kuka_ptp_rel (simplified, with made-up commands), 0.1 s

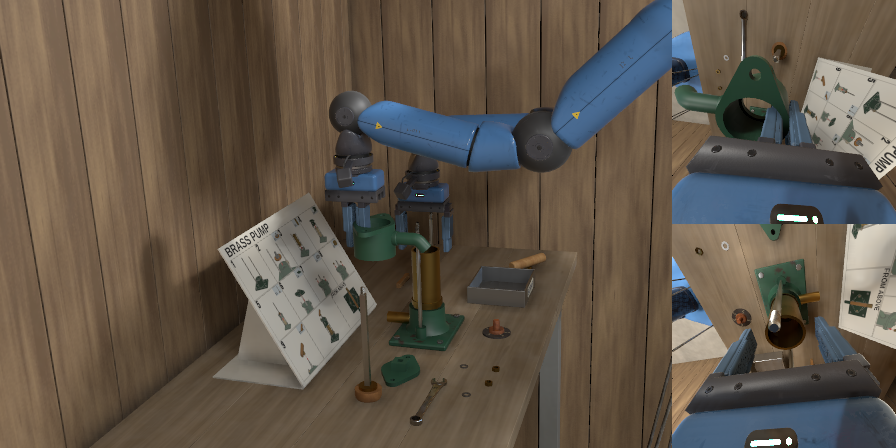R joints -23 37 55 0 -92 113, 601 9 979, 0 0 -100, 100 0 0, 83. L joints 4 39 67 0 -106 -94, 652 255 1061, 0 0 -100, 100 0 0, 11. Torso joints 830. Base. Camera 141 1584 1497, 37 -89 -27, -93 -37 -6

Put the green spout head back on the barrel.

R: PTP_REL {A1 0.80, A2 -0.62, A3 1.91, A4 -0.12, A5 -1.56, A6 0.17}
R: GRIP(51.6)
L: PTP_REL {A1 -0.92, A2 -0.27, A3 0.74, A4 -0.02, A5 -0.47, A6 0.91}
L: GRIP(0.0)
